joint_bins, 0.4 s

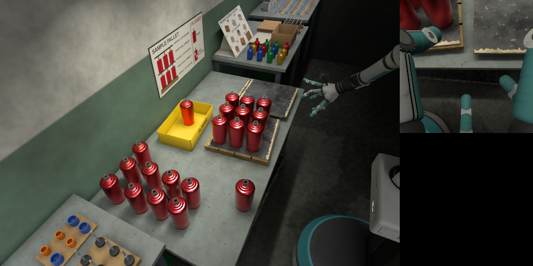R joints 65 33 107 76 48 21, 474 -453 208, 77 5 -63, -51 -56 -66, 104, tips 0 -60 146, 111 -36 131, 35 48 147, -36 48 147, -113 -36 129. Torso joints 590. Base. Camera 443 770 1040, 38 -62 -69, -88 -46 -8

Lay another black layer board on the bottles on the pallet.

139 174 83 142 143 166 169 128 128 128 128 128 128 128 128 128 128 128 128 128 128 128 128 128 128 128
